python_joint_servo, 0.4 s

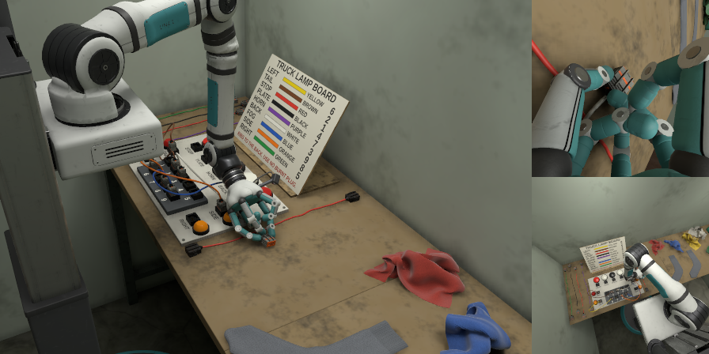R joints -22 76 109 105 -55 78, 409 -69 23, 7 -83 -56, -94 -24 25, 16, tips 0 -26 150, 25 -10 108, -4 -6 133, -7 13 144, 20 6 93. Torso joints 876. Base. Camera -124 -1027 894, 41 73 -54, 87 -49 1
arm.servo_j([-0.393, 1.329, 1.894, 1.827, -0.955, 1.368])
arm.gripper.move(0.016)
arm.move_thumb(0.000, -0.026, 0.150)
arm.move_index(0.025, -0.010, 0.108)
arm.move_middle(-0.004, -0.006, 0.133)
arm.move_ring(-0.007, 0.013, 0.144)
arm.move_little(0.020, 0.006, 0.093)
torso.move(0.876)
base.move(0.000, 0.000, 0.000)

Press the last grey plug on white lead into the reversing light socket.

arm.gripper.move(0.000)
arm.move_thumb(0.000, -0.003, 0.143)
arm.move_ring(-0.001, -0.002, 0.134)
arm.move_little(0.019, 0.007, 0.094)
